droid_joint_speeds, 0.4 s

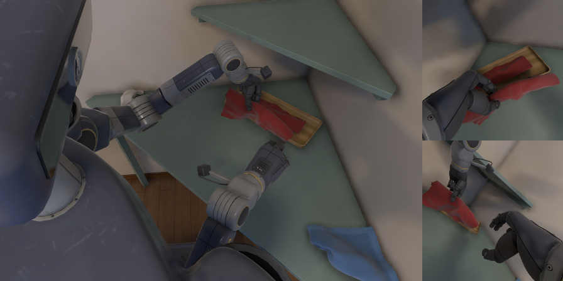R joints 37 -26 -65 132 -39 -49 11, 419 -69 173, 55 2 -84, 84 4 55, 55, tips 15 12 124, 23 82 125, 6 82 125, -10 40 66, -21 39 59. L joints 20 54 -46 76 32 -88 39, 600 116 124, -18 -20 -96, -97 -10 20, 10, tips 15 -31 125, 24 -56 126, 7 -55 126, -10 -43 56, -22 -42 51. Torso joints 553. Base. Camera 59 -212 776, 42 42 -81, 66 -75 -5

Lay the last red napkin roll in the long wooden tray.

[-0.30, -0.17, 0.07, -0.24, -0.81, 0.44, 0.73, 0.43, 0.000, 0.000, 0.000, 0.000, 0.000, 0.000, 0.000, 0.000, 0.000, 0.000, 0.000, 0.000, 0.000, 0.000, 0.000, -0.05, 0.09, 0.05, -0.05, 0.17, -0.33, 0.04, 1.00, 0.000, 0.000, 0.000, 0.000, 0.000, 0.000, 0.000, 0.000, 0.000, 0.000, 0.000, 0.000, 0.000, 0.000, 0.000, 0.000, 0.000, 0.000, 0.000]
